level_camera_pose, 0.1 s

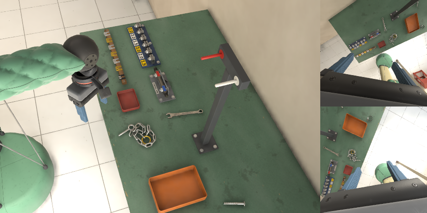R -139 820 520, 7 99 -13, -57 -6 -82, 74. L 50 595 975, 0 100 0, -37 0 -93, 110. Camera 1296, 5 84 55, 100 -6 0
R465705380507599487443494418074 L513649494500600500463500407110

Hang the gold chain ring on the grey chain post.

R471717383508599487438494421066 L512649494500600500463500407110
